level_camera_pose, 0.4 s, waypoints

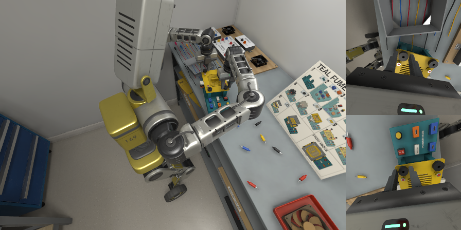R 224 686 625, 0 100 0, -99 0 -13, 30. L 126 685 773, 0 100 0, 99 0 13, 30. Base. Camera 1640, -9 83 55, 99 10 0
R556671406500600500401500487030 L531671443500600500599500513030 B500500500

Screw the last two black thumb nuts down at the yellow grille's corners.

R556671406500600500409500459002 L531671443500600500591500541000
